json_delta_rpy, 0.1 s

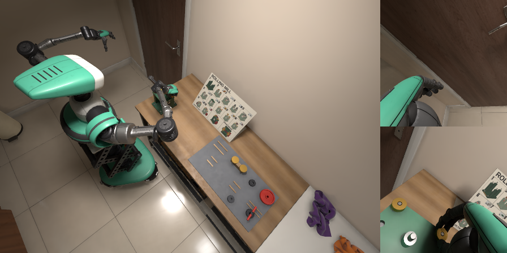R 503 -97 153, 3 2 -100, 100 2 3, 15, tips 11 38 122, 27 67 126, 9 70 127, -10 43 56, -22 42 51. L 387 486 256, 18 11 -98, -85 -48 -21, 96, tips 15 12 123, 21 -106 124, 4 -106 125, -13 -107 122, -28 -104 102. Base. Camera 41 -734 1187, 35 31 -88, 76 -64 7

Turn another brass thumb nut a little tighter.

{"right": {"position": {"x": -1.0, "y": 1.1, "z": -0.3}, "rotation": {"roll": 0.0, "pitch": -0.1, "yaw": -5.8}, "grip": 0.01}}
